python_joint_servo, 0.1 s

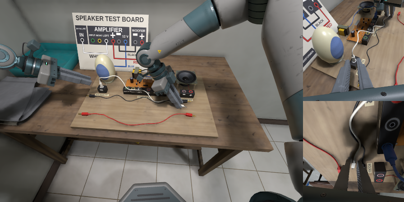R joints 114 9 -127 103 -63 89 10, 495 -145 835, -22 -53 -82, 92 -39 0, 18. L joints 92 72 -94 112 -60 45 -40, 590 264 907, 29 -71 -64, -92 -39 1, 18. Torso joints 568. Camera 132 -2 1289, 65 -3 -76, -5 -100 0
right.servo_j([1.983, 0.155, -2.224, 1.798, -1.106, 1.548, 0.181])
right.gripper.move(0.018)
left.servo_j([1.614, 1.259, -1.646, 1.961, -1.055, 0.786, -0.695])
left.gripper.move(0.018)
torso.move(0.568)

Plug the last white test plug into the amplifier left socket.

right.servo_j([1.981, 0.159, -2.222, 1.798, -1.107, 1.544, 0.178])
